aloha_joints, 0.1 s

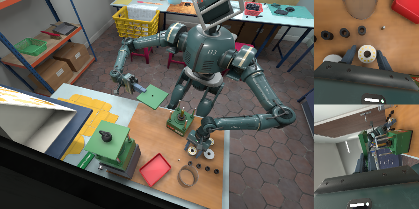R joints 69 57 -74 92 -11 58 -1, 477 -121 248, -4 100 -1, 0 -1 -100, 9. L joints 78 53 -93 107 59 -68 -120, 519 237 34, 40 0 -91, 0 -100 0, 60. Torso joints 345. Base. Camera 823 243 816, -46 -37 -81, -61 79 -1
[1.365, 0.929, -1.617, 1.861, 1.025, -1.180, -2.095, 0.54, 1.213, 0.996, -1.297, 1.609, -0.186, 1.020, -0.024, 0.08, 0.345, 0.000, 0.000, 0.000]

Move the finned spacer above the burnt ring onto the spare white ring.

[1.383, 0.935, -1.605, 1.873, 1.044, -1.202, -2.101, 0.54, 1.211, 0.997, -1.296, 1.610, -0.183, 1.020, -0.027, 0.00, 0.345, 0.000, 0.000, 0.000]
